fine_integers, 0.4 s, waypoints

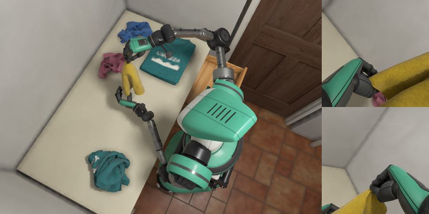R 525 -116 1240, 39 42 -82, 58 57 57, 0, tips 14 45 121, 22 47 124, 3 47 126, -13 47 122, -28 49 109. L 576 -72 967, 66 -75 0, -75 -66 0, 13, tips 15 -31 124, 21 -59 126, 4 -59 125, -13 -57 122, -28 -61 109. Base. Camera 136 351 2187, 15 -32 -93, -89 -45 2
52477,-11556,123969,10762,25932,8312,0,1371,4476,12073,2155,4687,12446,254,4734,12558,-1258,4663,12177,-2767,4903,10913,57625,-7202,96689,17167,-7786,17158,1273,1526,-3114,12430,2107,-5873,12558,387,-5901,12537,-1288,-5658,12198,-2777,-6063,10887,0,0,0

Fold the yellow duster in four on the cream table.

52508,-11460,123985,10681,25975,8335,58,1964,6981,10622,1811,2729,11360,540,3702,11981,-1257,4656,12176,-2767,4950,10925,57626,-7232,96698,17242,-7900,17051,30,1533,-3871,12433,2111,-4923,12527,387,-5081,12544,-1293,-4725,12159,-2787,-5293,10890,4,-1,3
